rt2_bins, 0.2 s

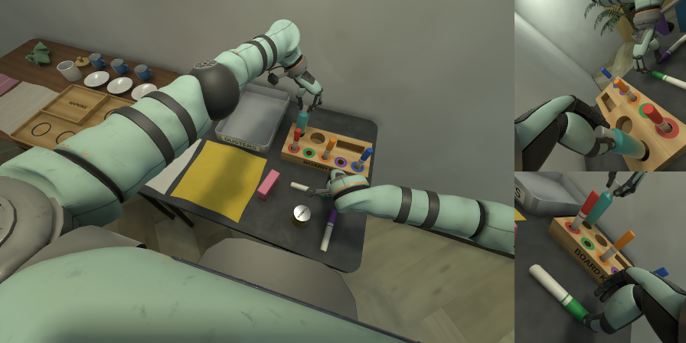R 405 -100 57, 0 3 -100, 100 -7 -1, 30, tips 12 18 105, 17 61 105, 3 61 105. L 603 27 171, 0 0 -100, 2 100 0, 13, tips 12 -25 105, 18 -50 106, 3 -52 105. Base. Head 17 57. Camera 86 20 639, 47 16 -87, 29 -96 -2

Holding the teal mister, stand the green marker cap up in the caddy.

0 128 129 118 128 128 128 159 128 128 128 128 128 128 128 128 128 128 128 128 128 128 128 255 128 128 128 128 128 128 128 128 128 128 128 128 128 128
